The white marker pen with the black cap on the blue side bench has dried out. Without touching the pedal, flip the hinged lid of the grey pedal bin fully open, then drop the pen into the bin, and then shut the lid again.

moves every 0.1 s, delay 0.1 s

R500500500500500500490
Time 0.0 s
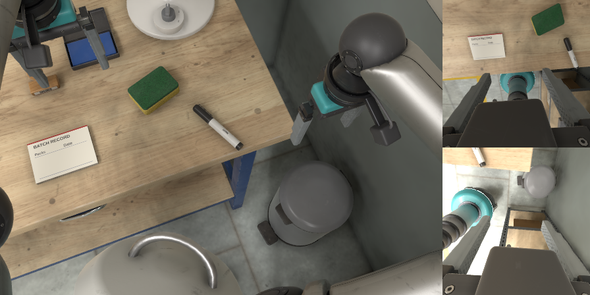C569 R542654320500600500593500536080e580608265 L446637335500600500594500535080e437602273

R500504501
R500511502
R500521503499499500500
R500530504499498500500
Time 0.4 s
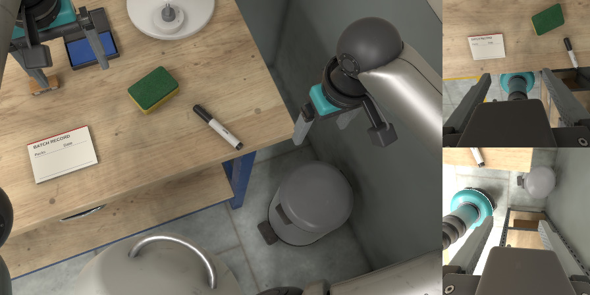C569 R542659320500600499593501536070e581610266 L446636335500600500594500535080e437602273

R501536505499498499500
R501540505499498499500
R501543504499498500500
R501544503499498500500
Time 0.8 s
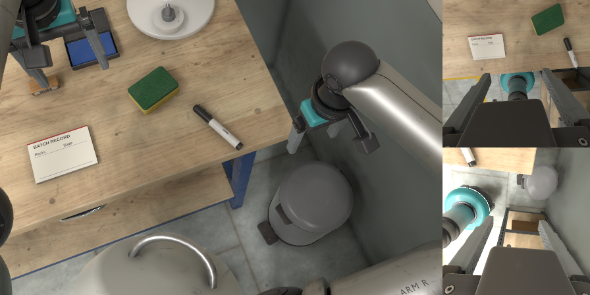C569 R542676323501600497592500539070e583617270 L446637335500600500594500535080e437602273

R501546502500498500500
R502548501500498499500
R503549499500498499500
R503549497501498499500
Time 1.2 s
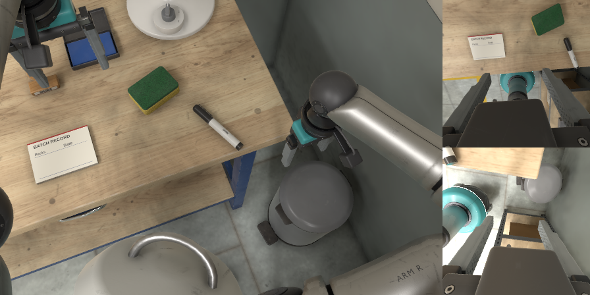C569 R544697323502600496591499541070e585626274 L446636335500600500594500535080e436602273

R502550495502498498500
R501551493502499497500
R499552493503499496500
R498551494504499494500
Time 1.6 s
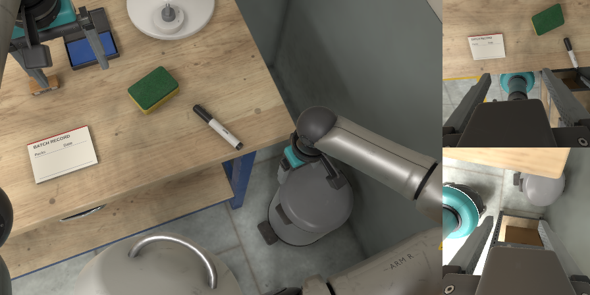C569 R545720321507600499590494543070e586638276 L446636335500600500594500535080e436602273

R498551495505500491500
R499551498507500488500
R499549501509500485500
R497545504509499484500
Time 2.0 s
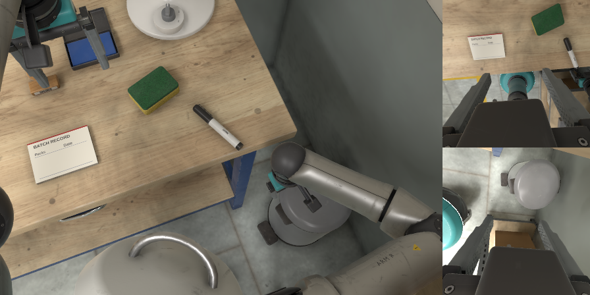C569 R545743319524597507587475542070e582668275 L447636335500600500594500535080e436602273

R494541506509498484500
R492538507510498484500
R493537506511497484500
R497536504512496485500
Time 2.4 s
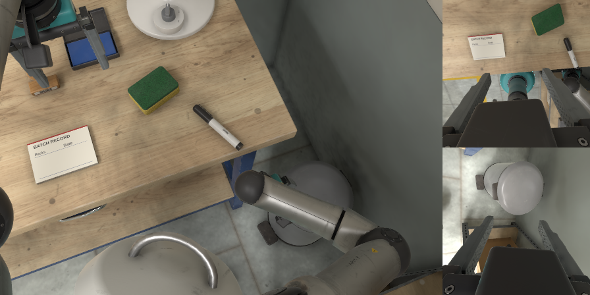C569 R542761320546586521577450540070e569689274 L446636335500600500594500535080e437602273

R501537501513495487500
R505538499513494488500
R506535498512494489500
R505530498511495491500
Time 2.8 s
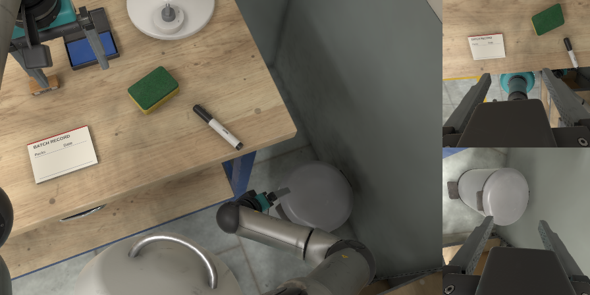C569 R544777320559571539562429535070e560700269 L446636335500600500594500535080e437602273

R504523498508496493500
R503516499506497495500
R502509499503498498500
hold
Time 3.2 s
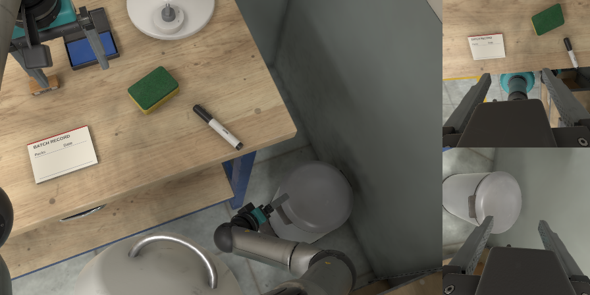C569 R546784319562562548554422531070e555704267 L446636335500600500594500535080e437602273

R500500500500500500500
R500500500
hold
R500502500 L500502500
R500506500e501505501 L500506500e500506500
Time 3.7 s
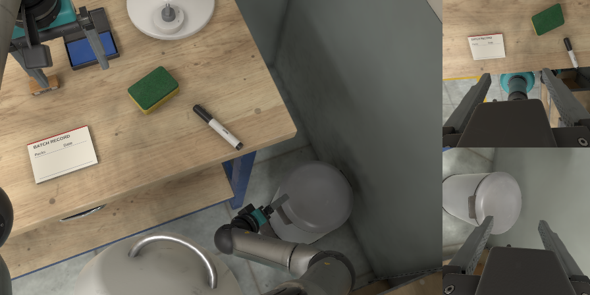C569 R546784319562562548554422531070e554705266 L446637335500600500594500535080e436602273

R500511500e501512501 L500511500e501514501
R500517500e501518500 L500518500e501519500
R500522501e499521500 L500522500e498518498
R500526500e497523500 L500526499e494516496
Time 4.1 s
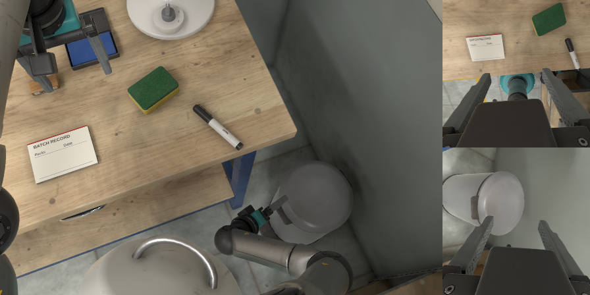C569 R546789319562562548554422531070e554709267 L446642335500600500594500535080e436607273

R500525500e498522500 L500525500e495517497
R500522500e499521500 L500522500e499520499
R500521501e500520500 L500520500e500521500
R500520500e500520500 L500521500e500520500
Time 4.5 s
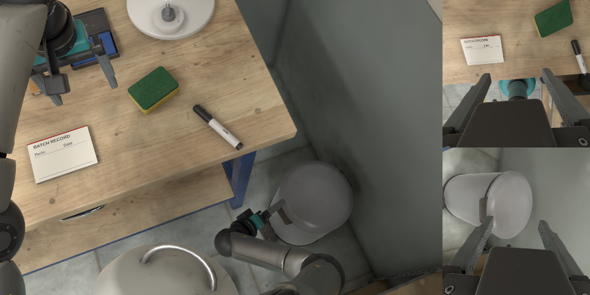C569 R546801319562562548554422530070e553721267 L447653335500600500594500535080e435617272

R500519500e501520500 L500519500e501521500
R500520500e501520500 L500519500e501521500
R501520500e501520500 L500521500e500521500
R500520500e501520500 L500521500e499521500
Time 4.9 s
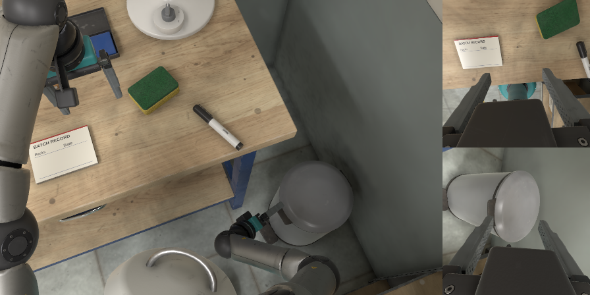C569 R546809319562562548554422531070e553728267 L447661335500600500594500535080e435624272

R500520500e501520499 L500520500e500521500
R500521500e500521499 L500520500e500520500
R500520500e501520500 L500519500e501520500
R500519500e501520500 L499520500e500520500
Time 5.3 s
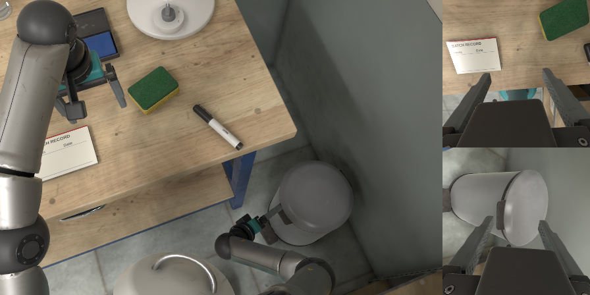C569 R546818319562562548554422531070e553737266 L447670335500600500594500535080e435633272

R500520500e501520500 L500520500e500520500
R500520500e501520500 L500519500e501521501
R499516500e503518501 L500516500e504524502
R500509500e504514501 L500511500e506521503
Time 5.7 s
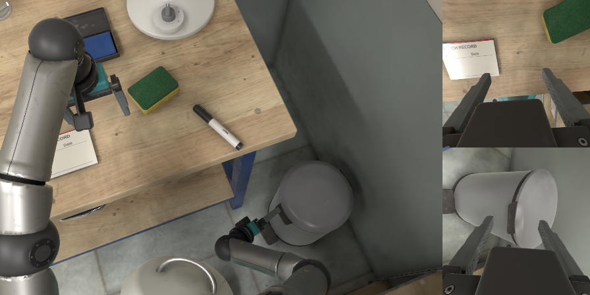C569 R546827319562562548554422531070e553746266 L446679335500600500594500535080e435642272

R500504500 Le504510502
hold
hold
hold
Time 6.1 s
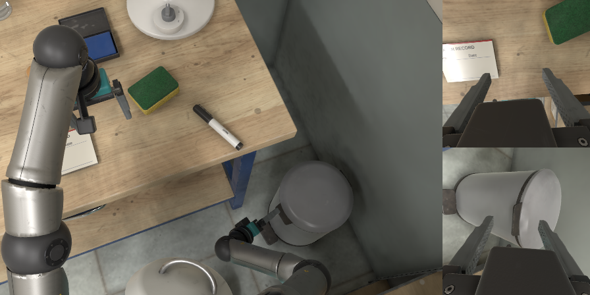C569 R546829319562562548554422531070e554749267 L446681335500600500594500535080e437647273

hold
R505502500500501498500
R511504501499503496500
R517506502498505494500
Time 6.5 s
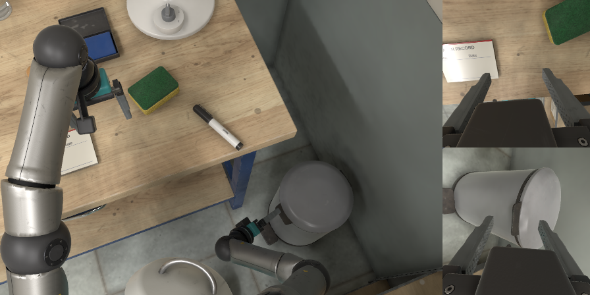C569 R548830319564560548553421530070e554750267 L446681335500600500594500535080e437647273

R522508504498507493500
R524511507499505495500
R522513509499502497500
R519510510
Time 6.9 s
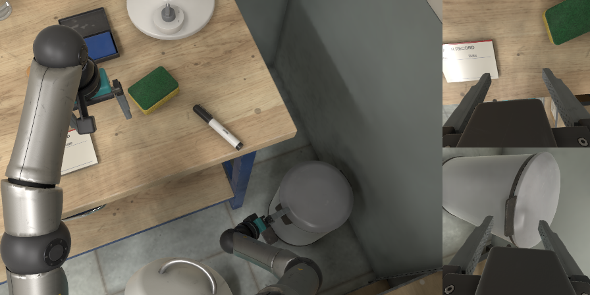C569 R558834322572556541548417528070e549751269 L446681335500600500594500535080e437647273

R515505509
R511495506
R507487503
R504478501499501501500
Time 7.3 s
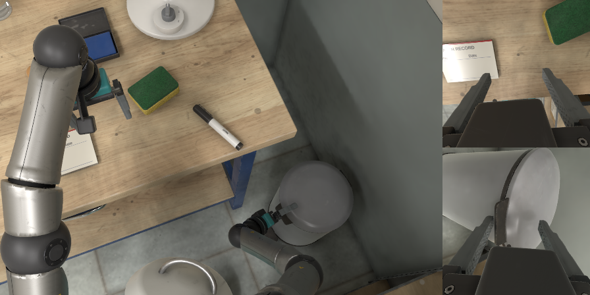C569 R563834325572556541548417528070e550750270 L446681335500600500594500535080e437647273

R505470501498502501500
R509460503498502501500
R512454505498502501500e532472507
R516451507497502501500
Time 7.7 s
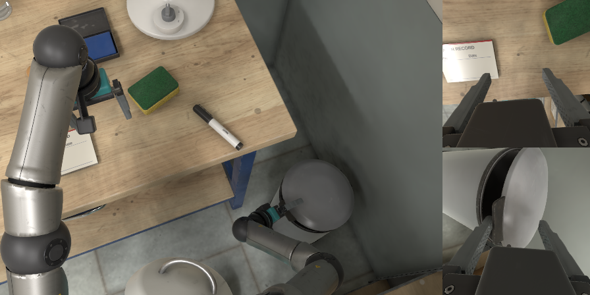C569 R565817326571559537551420530070e564741271 L446681335500600500594500535080e437647273

R519451509497502502500
R523453511497502502500
R526456513497503501500
R529458516497503501500
